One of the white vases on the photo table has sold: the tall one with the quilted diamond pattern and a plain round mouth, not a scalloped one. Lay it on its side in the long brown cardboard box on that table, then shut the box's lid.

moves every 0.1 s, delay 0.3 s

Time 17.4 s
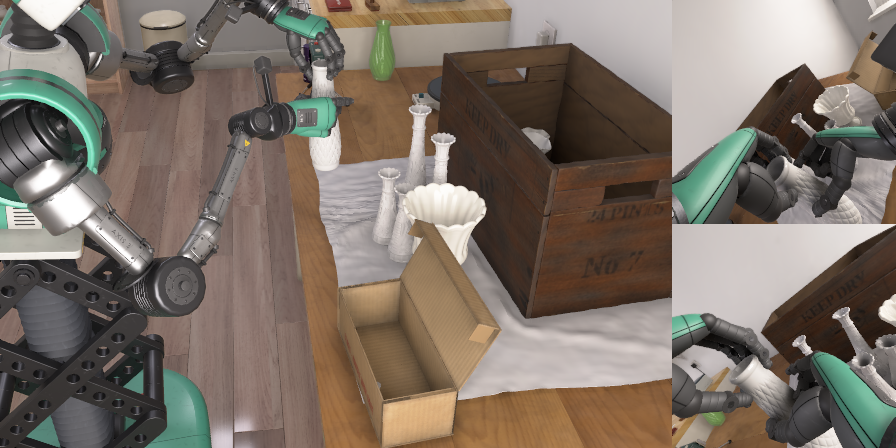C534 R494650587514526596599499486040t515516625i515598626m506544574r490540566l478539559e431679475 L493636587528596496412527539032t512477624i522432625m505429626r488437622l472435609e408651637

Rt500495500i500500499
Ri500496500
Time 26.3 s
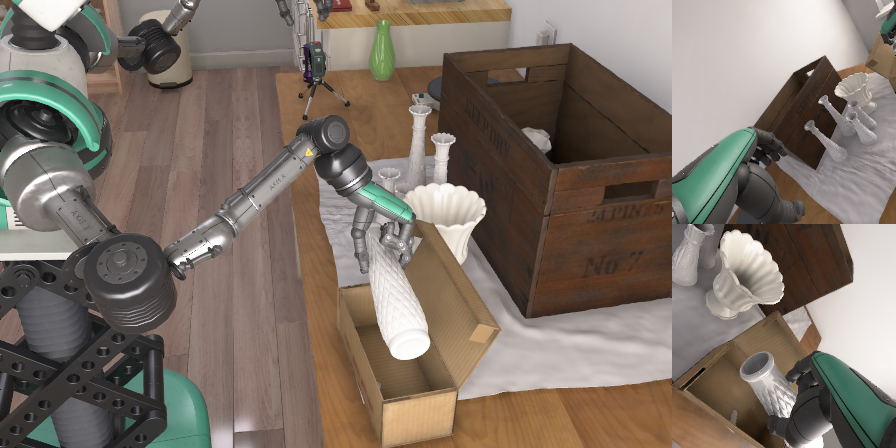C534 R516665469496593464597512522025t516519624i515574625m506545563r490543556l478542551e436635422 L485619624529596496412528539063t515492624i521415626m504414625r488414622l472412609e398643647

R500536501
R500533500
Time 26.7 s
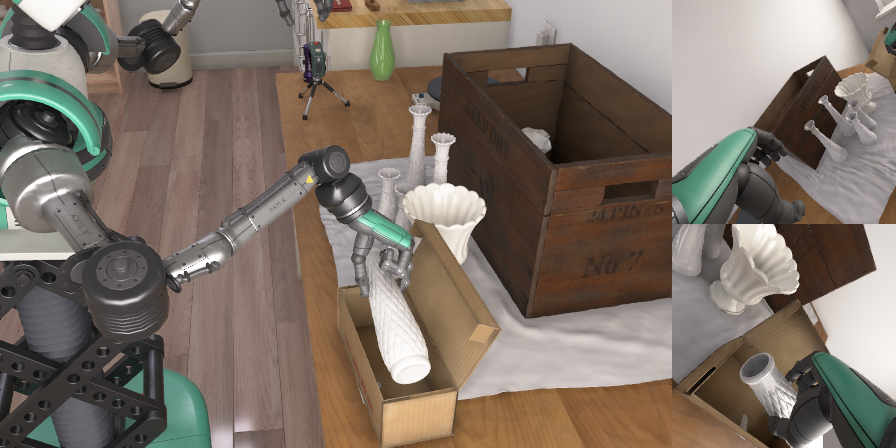C534 R517678469497593464597512522025t514519624i515574625m506545563r490543556l478542551e435638421 L486619623529596496412528539063t515492624i521415626m504414625r488414622l472412609e398643647

R500524500
R500523500
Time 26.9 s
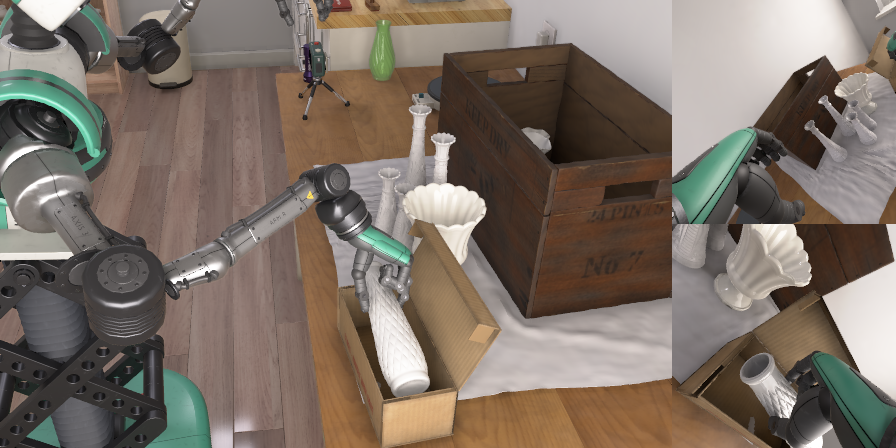C534 R517685469497593465597512522025t513519624i515574625m506545563r490543556l478542551e434639421 L485619623529596496412528539063t515492624i521415626m504414625r488414622l472412609e398643647

R500522500
R499521500
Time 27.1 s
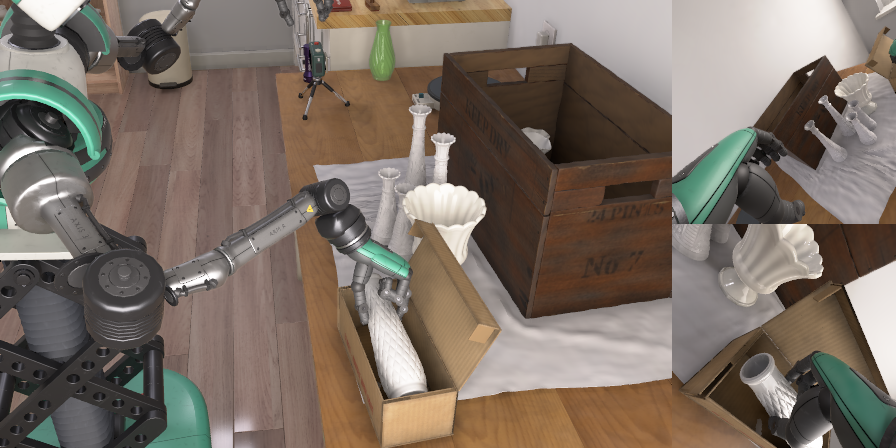C534 R517691469497593464597512522025t513519624i515574625m506545563r490543556l478542551e433641421 L486620623529596496412528539063t515492624i521415626m504414625r488414622l472412609e398643647

R499517500t505541484
R500515499
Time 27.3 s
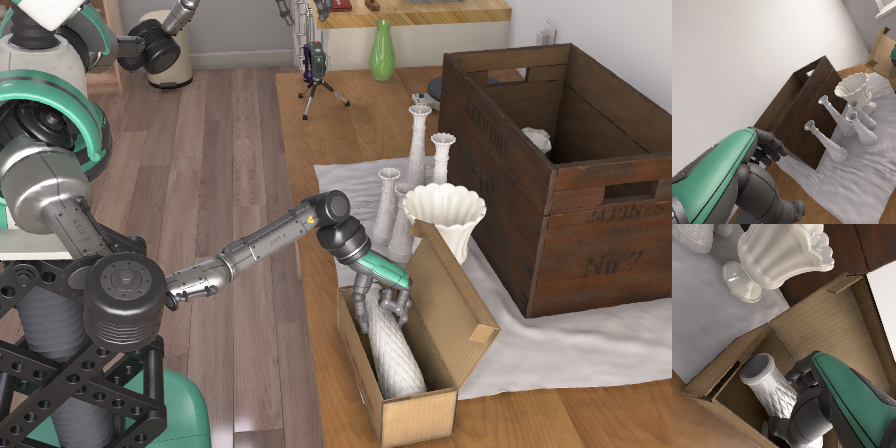C534 R517696469497593464597512522025t513519624i515574625m506545563r490543556l478542551e433642422 L485619624529596496412528539063t515492624i521415626m504414625r488414622l472412609e398643647

R500511499
R500508500
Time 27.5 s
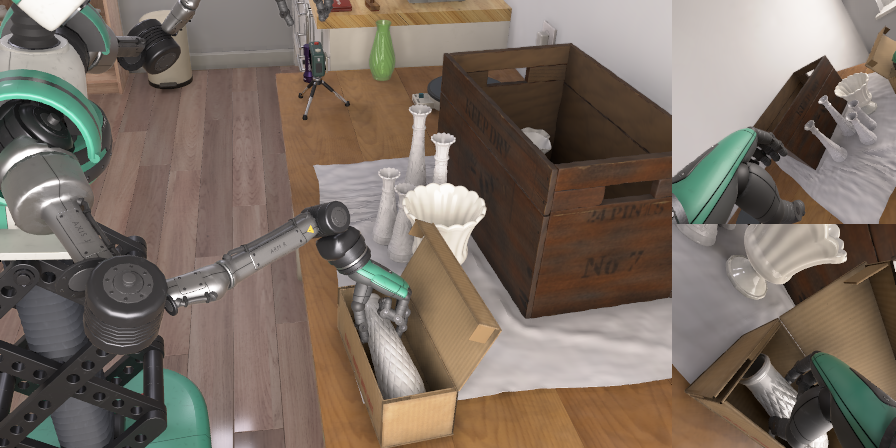C534 R517700469497593464597512522025t513519624i515574625m506545563r490543556l478542551e433644422 L486619624529596496412528539063t515492624i521415626m504414625r488414622l472412609e398643647

R499505500
hold
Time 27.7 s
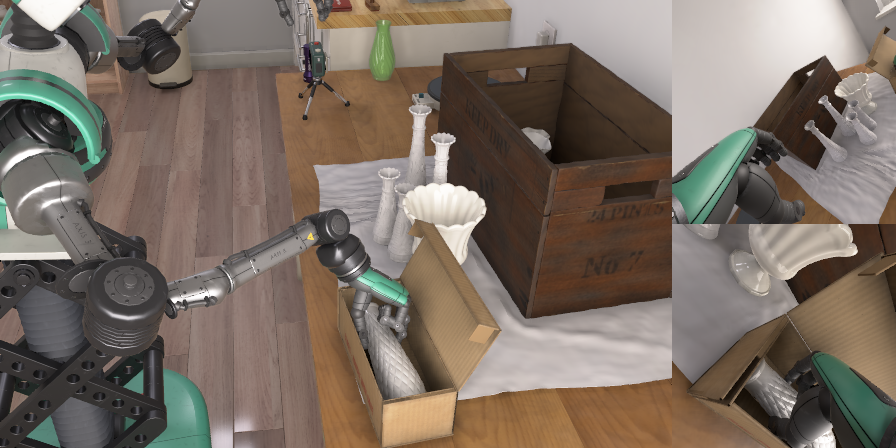C534 R517703469497593464597512522025t514519624i515574625m506545563r490543556l478542551e432645423 L485619624529596496412528539063t515492624i521415626m504414625r488414622l472412609e398643647

hold
R500499500
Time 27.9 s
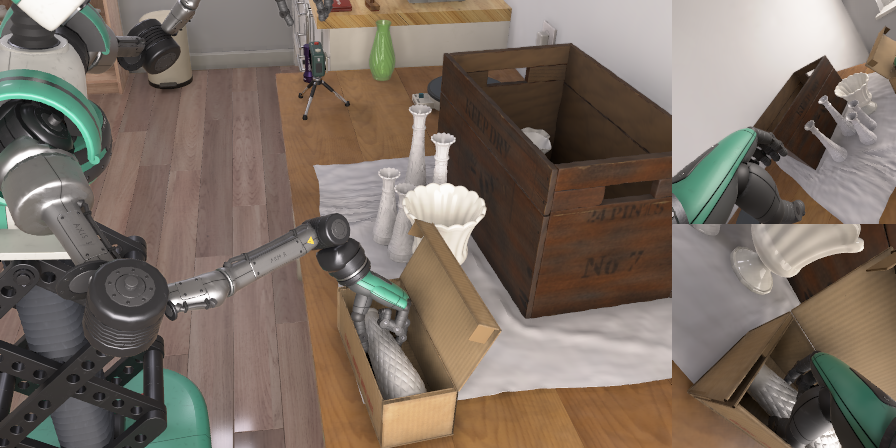C534 R517704469497593464597512522025t514519624i515574625m506545563r490543556l478542551e432645423 L485619624529596496412528539063t515492624i521415626m504414625r488414622l472412609e398643647

hold
hold
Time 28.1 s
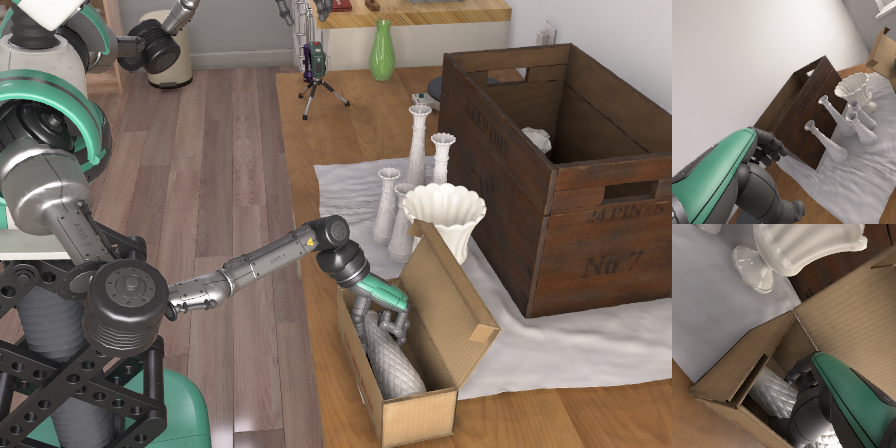C534 R517705469497593464597512522025t514519624i515574625m506545563r490543556l478542551e432646423 L485619624529596496412528539063t515492624i521415626m504414625r488414622l472412609e398643647

hold
hold
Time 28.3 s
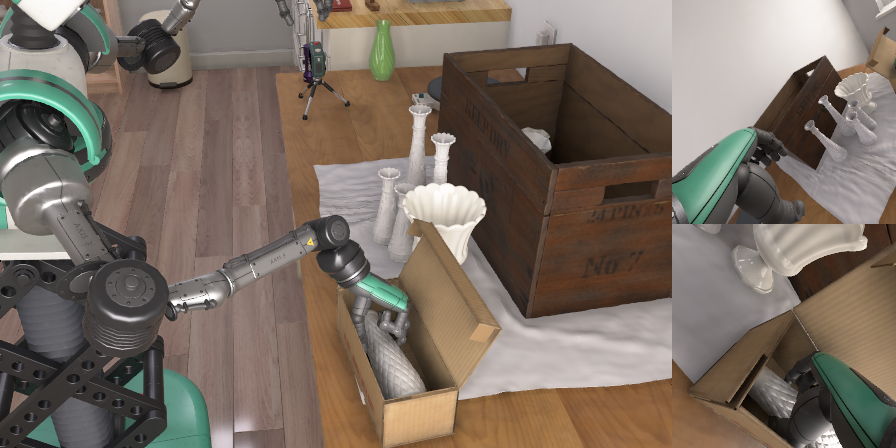C534 R517705469497593464597512522025t514519624i515574625m506545563r490543556l478542551e432646423 L485619624529596496412528539063t515492624i521415626m504414625r488414622l472412609e398643647

Rt502527493i504470491
Rt500505499i500494499
Rt500499500i500501500
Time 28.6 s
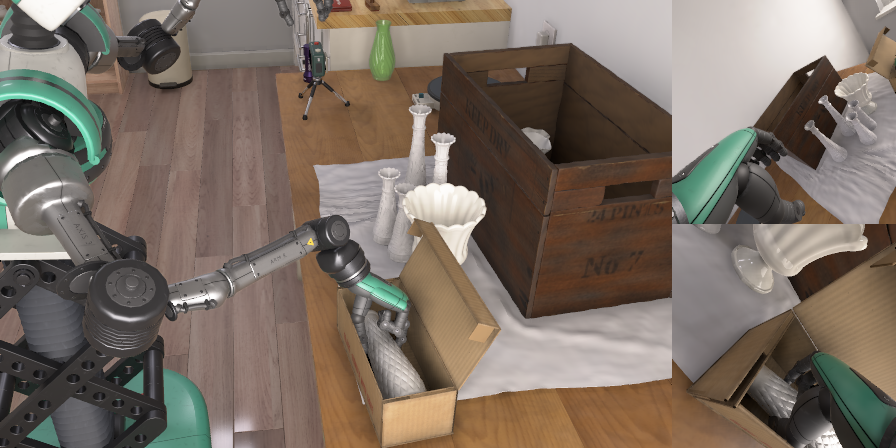C534 R517705469497593464597512522025t514519624i515574625m506545563r490543556l478542551e432646423 L485619624529596496412528539063t515492624i521415626m504414625r488414622l472412609e398643647

Rt500499500i500502500
Rt500499500i500502500
Rt500499500i500502500
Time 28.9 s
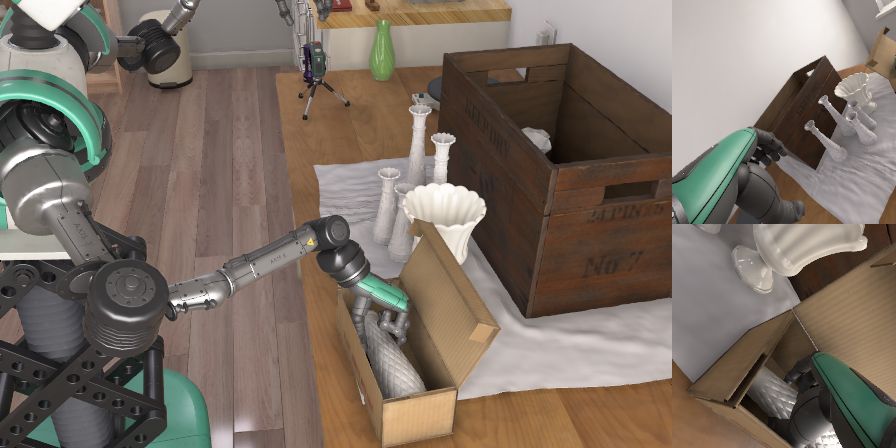C534 R517705469497593464597512522027t513517624i515574625m506545563r490543556l478542551e432646423 L485619624529596496412528539063t515492624i521415626m504414625r488414622l472412609e398643647

Rt500492499i500507500m500499503r500499502l500499502
Rt501492499i500508500m500499507r500497504
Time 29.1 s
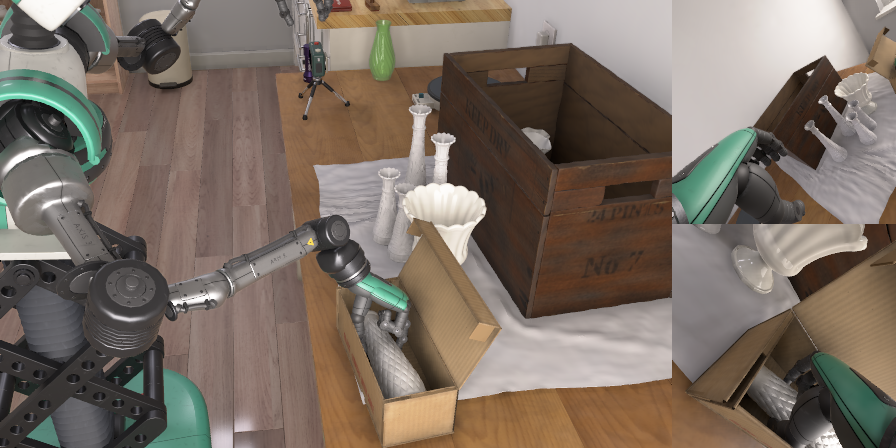C534 R517705469497593464597512522030t514516624i515576625m506545563r490543556l478542551e432646423 L485619624529596496412528539063t515492624i521415626m504414625r488414622l472412609e398643647

Rt501493500i500506500m500498507r500498506l501498505
Ri500502500m500500507r500499504l501497504
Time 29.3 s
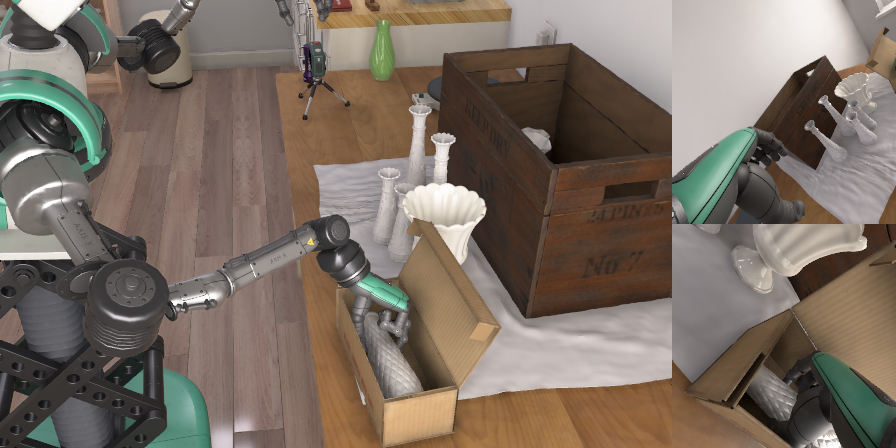C534 R517705469497593464597512522031t514515624i515577625m506545563r490543556l478542551e432646423 L485619624529596496412528539063t515492624i521415626m504414625r488414622l472412609e398643647

Rt501494500i500502500m500500505l501498505
Rt502495500i500503500r500500502l500499504
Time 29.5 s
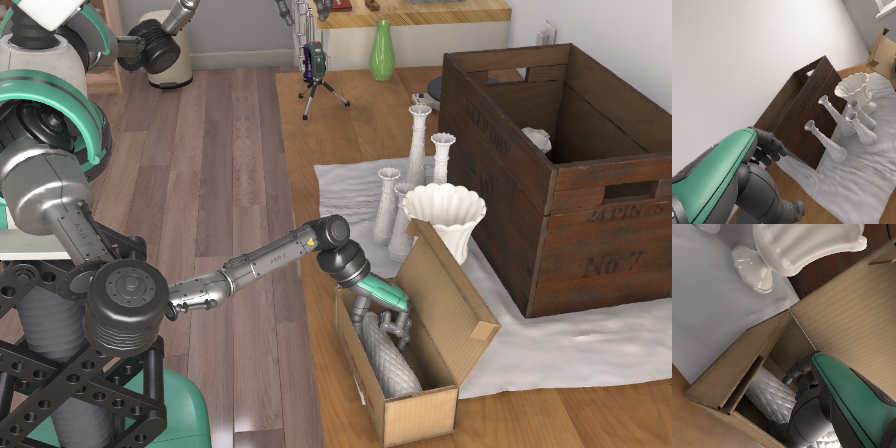C534 R517705469497593464597512522035t514513624i515581625m506544567r490541559l478541553e432646423 L485619624529596496412528539063t515492624i521415626m504414625r488414622l472412609e398643647

Rr500500502
Rm500500501r500500502
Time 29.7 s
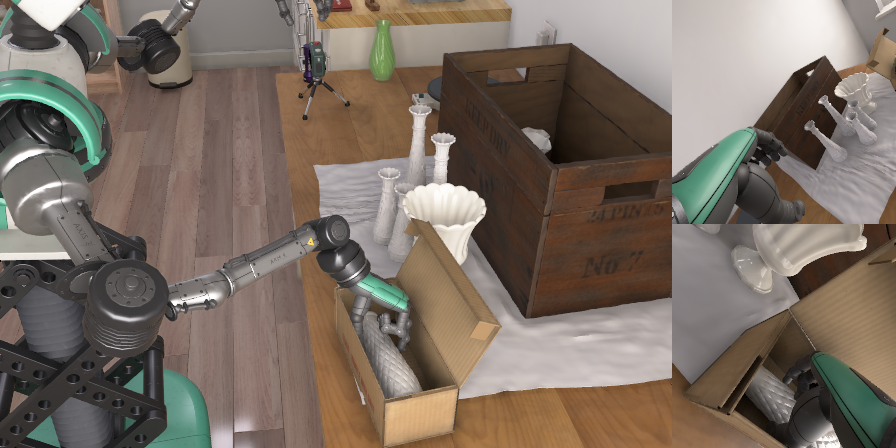C534 R517705469497593464597511522035t514512624i515582625m506543571r490541562l478539556e432646423 L485619623529596496412528539063t515492624i521415626m504414625r488414622l472412609e398643647

Rt502495500r500500502l501500501
R499497500i500503500r500500502
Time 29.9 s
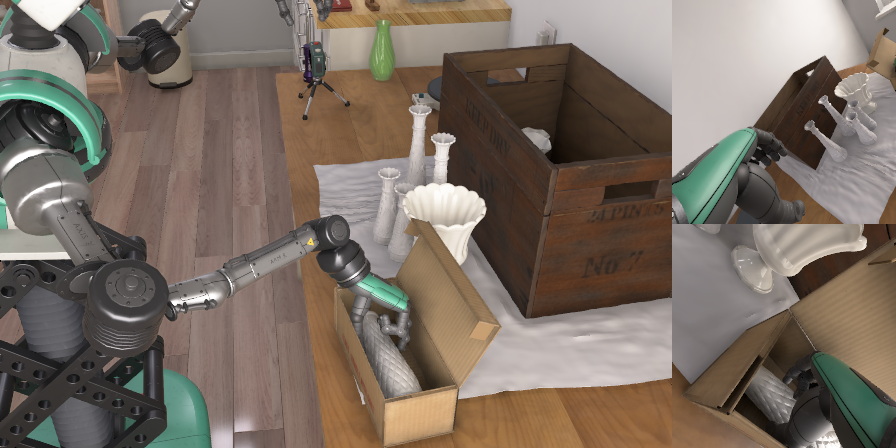C534 R517705469497593464597512522036t514512624i515582625m506543574r490541563l478539558e432646423 L485619623529596496412528539063t515492624i521415626m504414625r488414622l472412609e398643647

R499494501t502494501
R500489500i501504500
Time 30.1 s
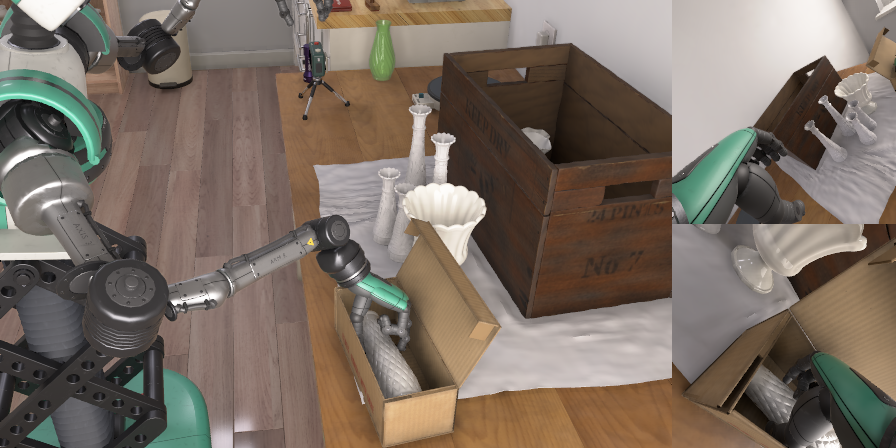C534 R517705469497593464597512522036t514512624i515582625m506543574r490541564l478539559e432646423 L485619623529596496412528539063t515492624i521415626m504414625r488414622l472412609e398643647

R500482500
R500476500t499496500i500502500
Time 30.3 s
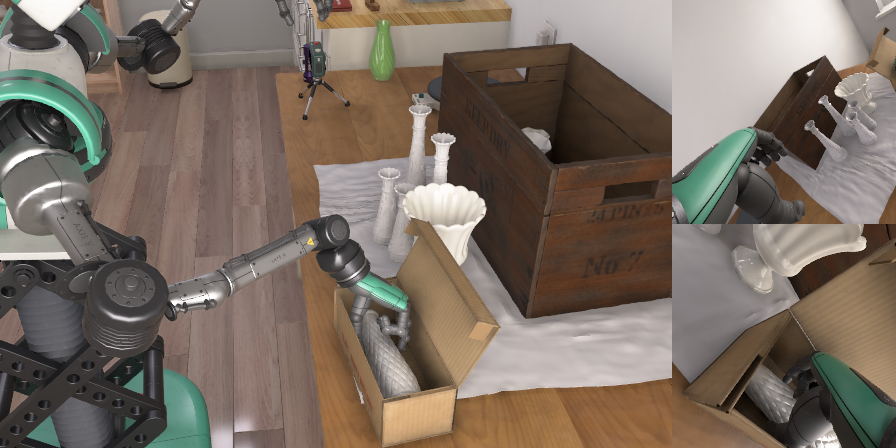C534 R517705469497593464597512522036t516512624i515583626m506543574r490540565l479539560e432646423 L485620624529596496412528539063t515492624i521415626m504414625r488414622l472412609e398643647

R500470501t499503499i500495499
R500467500503500499500t499514498i500485498m500500497r500500498l500501498
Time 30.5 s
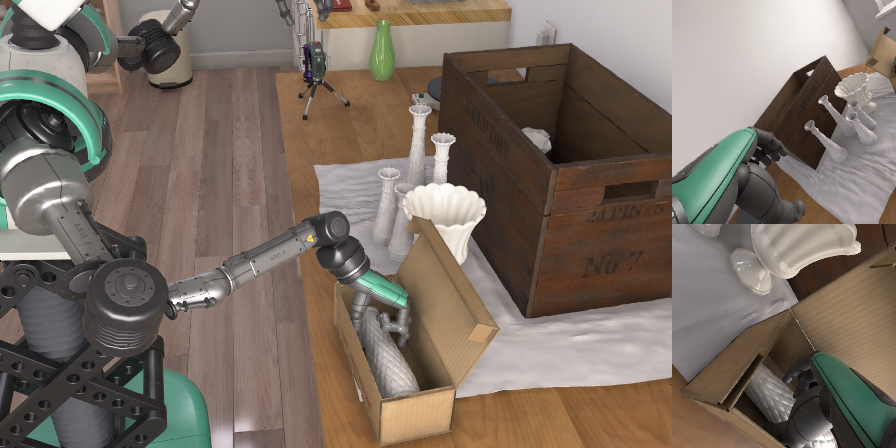C534 R517703469497593464597512522038t517510625i516583626m506543574r490541566l479539560e432645423 L486620624529596496412528539063t515492624i521415626m504414625r488414622l472412609e398643647

R498467499506500497500t501527495i502473495r500500497l501500497
R496468497510500495500t499498500i499504501m500500501r500500501l500500501
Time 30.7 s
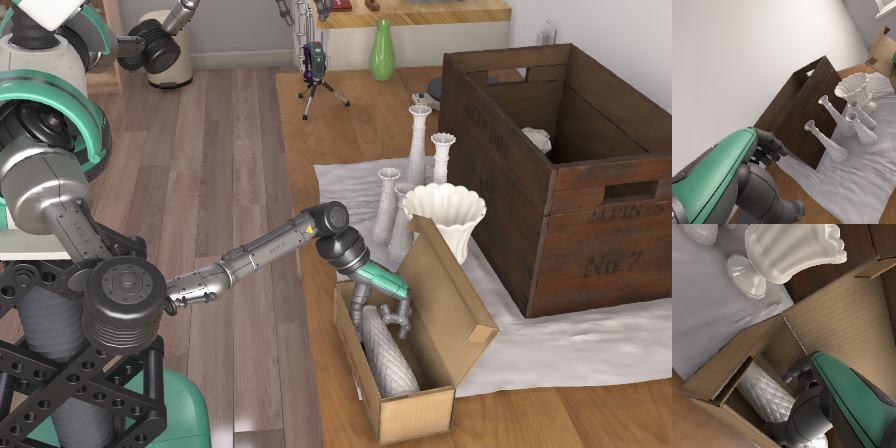C534 R517698469497593464597511522038t517510625i516583626m506543574r490541566l479539560e432644422 L485619624529596496412528539063t515492624i521415626m504414625r488414622l472412609e398643647

R494468497513500493500t499489501m500500502r500500502l500500501
R492469496516500493500i498518502
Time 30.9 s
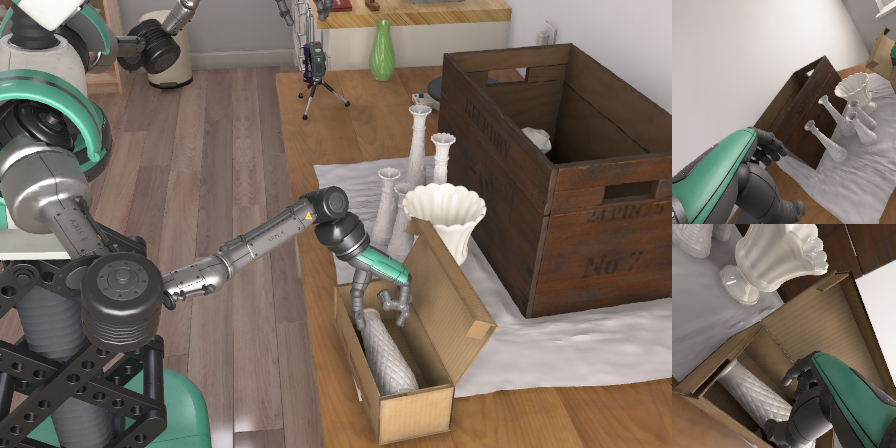C534 R517691469498594466597510522026t516517624i516574625m506543573r490541565l479539559e432642421 L485619624529596496412528539063t515492624i521415626m504414625r488414622l472412609e398643647

R490471496516500492500r500500501
R488473495516500492500
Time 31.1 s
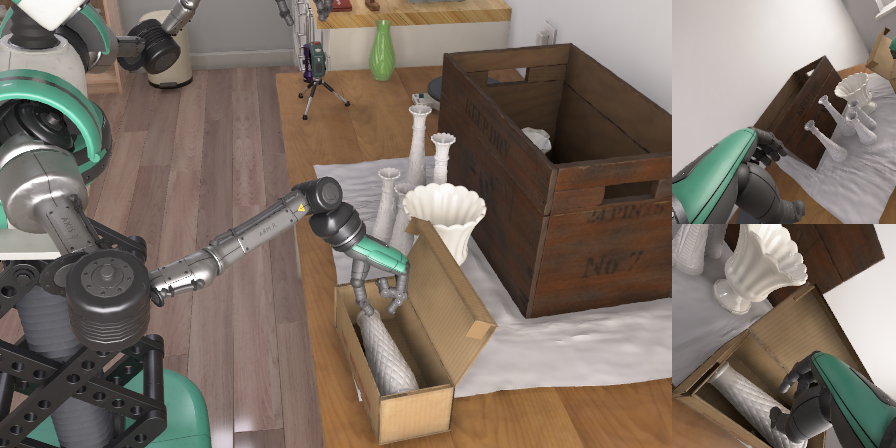C534 R516684469502596473597504523018t516524624i516570625m506543573r490540564l479539559e430639418 L485620624529596496412528539063t515492624i521415626m504414625r488414622l472412609e398643647

R488477495514499493500
R490483496511499495500
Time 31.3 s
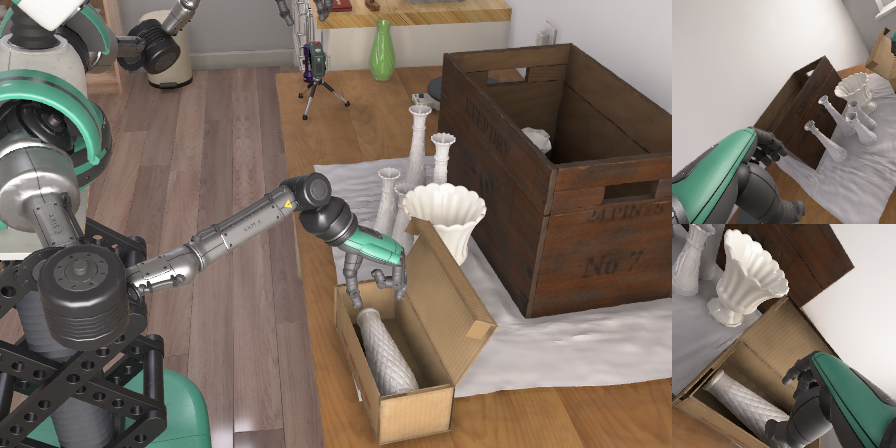C534 R515678468508598485597496523035t515513625i515582626m506543574r490540566l479539559e425634414 L485619623529596496412528539063t515492624i521415626m504414625r488414622l472412609e398643647

R493490498507500498500
hold
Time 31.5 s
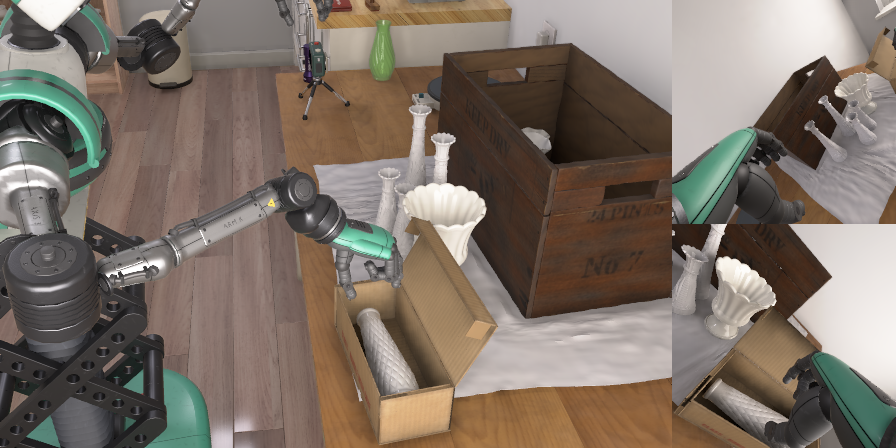C534 R513673468514599495597487522036t515512625i515582625m506543574r490540566l479539559e419627410 L485619624529596496412528539063t515492624i521415626m504414625r488414622l472412609e398643647

R500499500501500500500
hold
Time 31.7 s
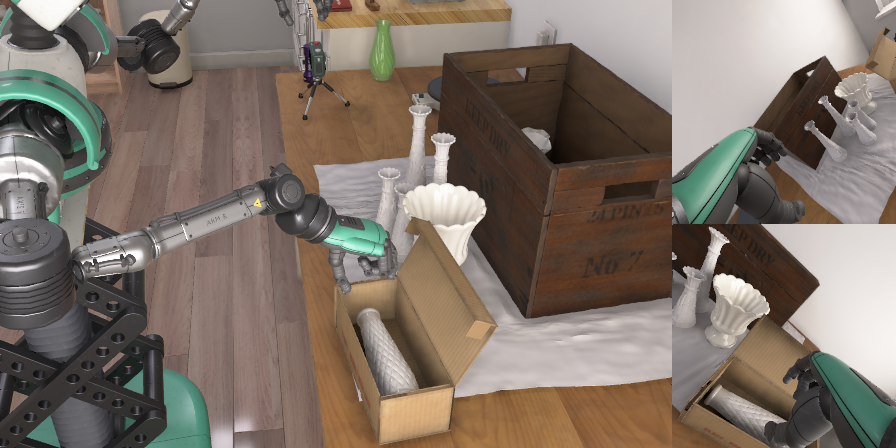C534 R511670467518598502596482522037t515511625i515582625m506543574r490540566l479539559e414620407 L485619624529596496412528539063t515492624i521415626m504414625r488414622l472412609e398643647

hold
hold
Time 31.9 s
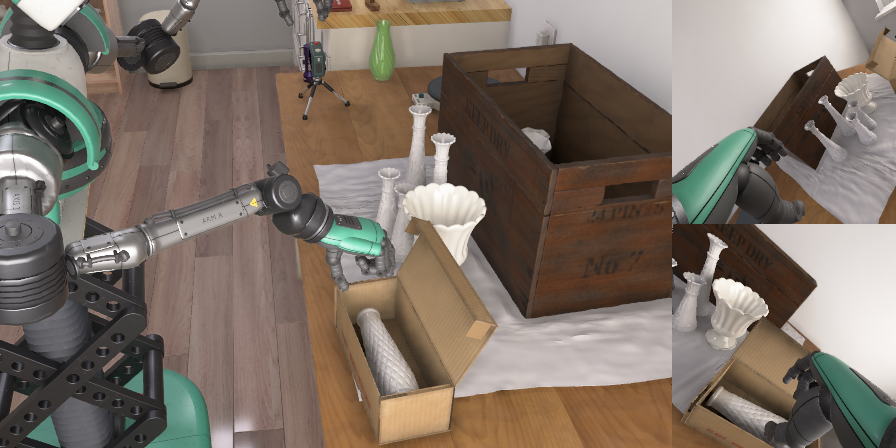C534 R510669468517598503596482521037t515511625i515582625m506543574r490540566l479539559e412618407 L485619624529596496412528539063t515492624i521415626m504414625r488414622l472412609e398643647

Rt500496500i501505501m500500508r500499503l500500501
Rt500488501i503513501m499506527r500498518l502496509
Rt500480499i505517500m498532546r497519546l500505534
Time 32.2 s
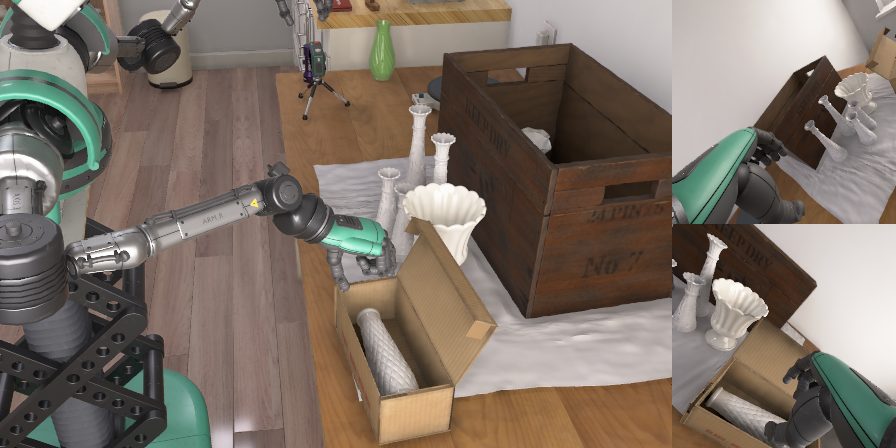C534 R510669467518598503596482521037t515511625i515582625m506543574r490540566l479539559e412618407 L485619624529596496412528539063t515492624i521415626m504414625r488414622l472412609e398643647

Rt500481498i505515499m498554542r495548553l496534548
Rt500487498i502510498m500551525r497562537l490563535
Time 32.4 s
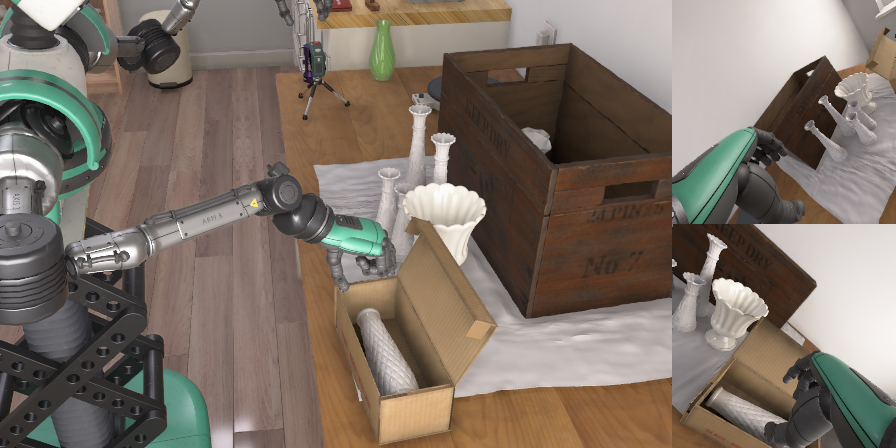C534 R510669467518598503596482521039t515510625i515585626m506543578r490540568l479539560e412618407 L485619624529596496412528539063t515492624i521415626m504414625r488414622l472412609e398643647

Ri502506498m499530506r500551511l492556513
Rm500517500r502524499l498532496
